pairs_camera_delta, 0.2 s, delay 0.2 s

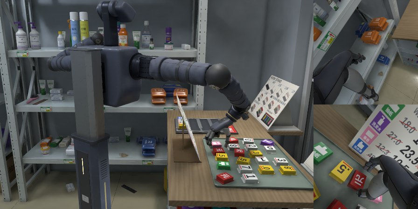R 292 192 1314, 0 96 26, -100 1 -1, 56, tips 15 11 124, 24 82 125, 6 82 125, -10 40 66, -21 39 60. L -287 -234 1819, 0 97 26, -58 21 -79, 96, tips 15 12 123, 21 -106 124, 4 -106 125, -12 -107 122, -28 -104 102. Base. Camera 571, 0 -97 -26

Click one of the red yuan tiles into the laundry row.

R: position x=+0 y=+4 z=-2 rotation rx=-0.1 ry=-0.1 rz=-0.1 grip=+1 thumb thumb_x=+0 thumb_y=-1 thumb_z=+0 index index_x=+0 index_y=+0 index_z=+0 middle middle_x=+0 middle_y=+0 middle_z=+0 little little_x=+0 little_y=+0 little_z=-1 | L: position x=+0 y=+0 z=+1 | base forward=+0 left=+0 turn_left=+0.0
